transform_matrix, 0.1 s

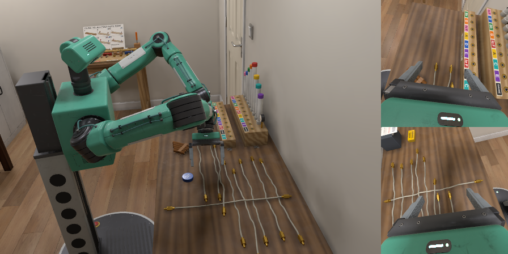R 494 -261 164, -14 -62 -77, -98 21 1, 110. L 573 140 171, 14 63 -76, 98 -22 0, 110. Base. Camera 234 -1280 921, 17 86 -49, 97 -23 -6
right matrix: -0.152 -0.978 -0.143 0.494 -0.753 0.208 -0.624 -0.261 0.640 0.012 -0.768 0.164; gripper: 0.110
left matrix: 0.165 0.976 0.143 0.573 0.746 -0.218 0.629 0.140 0.645 0.003 -0.764 0.171; gripper: 0.110
base: 0.000 0.000 0.000

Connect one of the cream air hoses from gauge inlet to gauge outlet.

right matrix: -0.152 -0.978 -0.143 0.495 -0.753 0.208 -0.624 -0.262 0.640 0.013 -0.768 0.158; gripper: 0.070
left matrix: 0.165 0.976 0.143 0.575 0.746 -0.218 0.630 0.140 0.646 0.003 -0.764 0.165; gripper: 0.070
